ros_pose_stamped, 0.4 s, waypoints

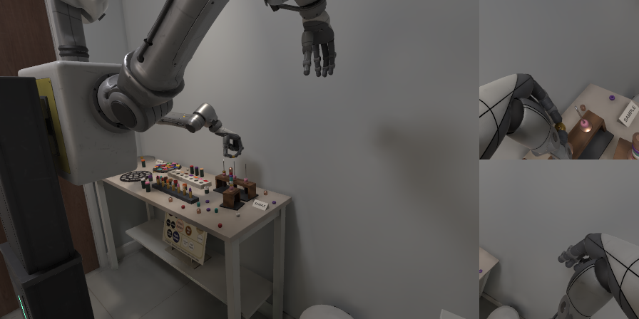R 500 -455 1338, 0 0 -100, 100 0 0, 104, tips 9 -10 133, 25 112 135, 7 113 135, -11 113 131. L 623 -41 993, -8 -16 -98, -90 44 0, 4, tips 17 -36 122, 19 -64 123, 7 -48 73, -11 -45 65. Base. Camera -230 -766 1298, 75 60 -27, 62 -78 -2
right_pose: {position: {x: 0.5000, y: -0.4547, z: 1.3376}, orientation: {x: -0.707, y: -0.707, z: 0.000, w: 0.002}}
right_gripper: {position: 0.1037}
right_thumb: {thumb_x: 0.0088, thumb_y: -0.0099, thumb_z: 0.1331}
right_index: {index_x: 0.0249, index_y: 0.1122, index_z: 0.1349}
right_middle: {middle_x: 0.0065, middle_y: 0.1127, middle_z: 0.1353}
right_ring: {ring_x: -0.0114, ring_y: 0.1131, ring_z: 0.1313}
left_pose: {position: {x: 0.6231, y: -0.0408, z: 0.9934}, orientation: {x: 0.525, y: -0.846, z: 0.047, w: 0.078}}
left_gripper: {position: 0.0038}
left_thumb: {thumb_x: 0.0172, thumb_y: -0.0359, thumb_z: 0.1224}
left_index: {index_x: 0.0186, index_y: -0.0640, index_z: 0.1233}
left_middle: {middle_x: 0.0071, middle_y: -0.0477, middle_z: 0.0733}
left_ring: {ring_x: -0.0107, ring_y: -0.0446, ring_z: 0.0649}
base: {forward: 0.0000, left: 0.0000, turn_left: 0.000}

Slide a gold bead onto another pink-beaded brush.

right_pose: {position: {x: 0.4997, y: -0.4548, z: 1.3375}, orientation: {x: -0.707, y: -0.707, z: 0.000, w: 0.001}}
left_pose: {position: {x: 0.6493, y: -0.0227, z: 0.9753}, orientation: {x: 0.529, y: -0.844, z: 0.049, w: 0.074}}
left_gripper: {position: 0.0001}
left_thumb: {thumb_x: 0.0173, thumb_y: -0.0390, thumb_z: 0.1211}
left_index: {index_x: 0.0196, index_y: -0.0614, index_z: 0.1223}
left_middle: {middle_x: 0.0070, middle_y: -0.0473, middle_z: 0.0728}
left_ring: {ring_x: -0.0107, ring_y: -0.0442, ring_z: 0.0652}
base: {forward: -0.0001, left: 0.0002, turn_left: 0.000}
